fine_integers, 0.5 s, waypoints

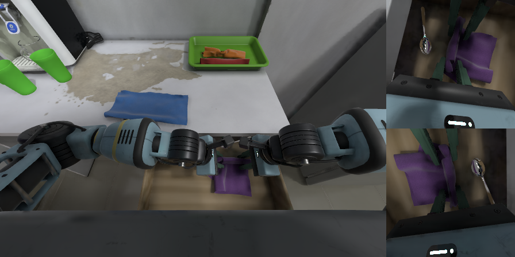R 392 -172 33, 12 29 -95, 99 0 13, 26. L 397 -94 31, 12 -55 -82, -99 -1 -14, 26. Base. Head 0 57. Camera 233 0 500, 54 0 -84, 0 -100 0
39232,-17215,3258,-20949,-21408,-4480,2587,39685,-9396,3145,18990,-19691,7240,2632,0,0,0,-19,10011

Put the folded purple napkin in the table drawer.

38008,-17393,9619,-20585,-20560,-3003,2587,38538,-8539,9646,18873,-18823,5653,2632,3,-4,0,-41,9991
